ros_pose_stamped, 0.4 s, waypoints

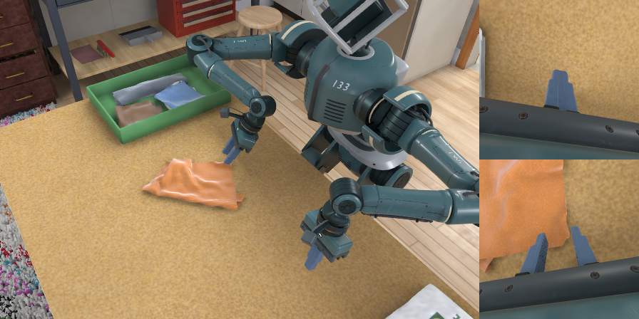R 375 -114 42, 46 -19 -86, -38 -93 0, 36. L 428 372 119, 27 -1 -96, 0 -100 1, 0. Base. Camera 871 787 999, -37 -62 -69, -86 51 1
right_pose: {position: {x: 0.3752, y: -0.1139, z: 0.0422}, orientation: {x: 0.948, y: -0.185, z: 0.255, w: 0.052}}
right_gripper: {position: 0.0359}
left_pose: {position: {x: 0.4282, y: 0.3718, z: 0.1189}, orientation: {x: 0.991, y: -0.001, z: 0.135, w: 0.005}}
left_gripper: {position: 0.0000}
base: {forward: 0.0000, left: 0.0000, turn_left: 0.000}

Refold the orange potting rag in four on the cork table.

right_pose: {position: {x: 0.3764, y: -0.1163, z: 0.0173}, orientation: {x: 0.947, y: -0.186, z: 0.257, w: 0.048}}
left_pose: {position: {x: 0.4280, y: 0.3718, z: 0.1189}, orientation: {x: 0.991, y: -0.001, z: 0.135, w: 0.005}}
left_gripper: {position: 0.0039}
base: {forward: 0.0000, left: 0.0001, turn_left: 0.000}
